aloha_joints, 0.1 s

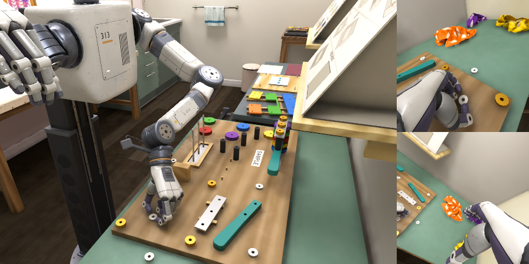R joints -52 77 105 118 97 -104 16, 320 -480 440, 0 0 -100, 100 0 0, 96, tips 15 -12 123, 21 106 124, 4 106 125, -13 107 122, -28 104 102. L joints 59 -4 -101 89 25 -51 91, 373 -270 21, -21 -37 -91, -87 50 0, 16, tips 17 -25 106, 17 -69 107, 6 -43 74, -10 -40 66, -22 -39 59. Torso joints 740. Base. Camera 687 -747 567, -32 83 -46, 93 36 -1
[1.038, -0.075, -1.765, 1.552, 0.438, -0.889, 1.595, 0.17, 0.017, -0.025, 0.106, 0.017, -0.069, 0.107, 0.006, -0.043, 0.074, -0.010, -0.040, 0.066, -0.022, -0.039, 0.059, -0.904, 1.344, 1.826, 2.057, 1.698, -1.815, 0.275, 1.00, 0.015, -0.012, 0.123, 0.021, 0.106, 0.124, 0.004, 0.106, 0.125, -0.013, 0.107, 0.122, -0.028, 0.104, 0.102, 0.740, 0.000, 0.000, 0.000]

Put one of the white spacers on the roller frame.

[0.999, -0.071, -1.742, 1.538, 0.420, -0.890, 1.561, 0.17, 0.017, -0.025, 0.106, 0.017, -0.069, 0.107, 0.006, -0.044, 0.075, -0.010, -0.040, 0.067, -0.021, -0.040, 0.060, -0.904, 1.345, 1.826, 2.057, 1.698, -1.816, 0.275, 1.00, 0.015, -0.012, 0.123, 0.021, 0.106, 0.124, 0.004, 0.106, 0.125, -0.013, 0.107, 0.122, -0.028, 0.104, 0.102, 0.739, 0.000, 0.000, 0.000]
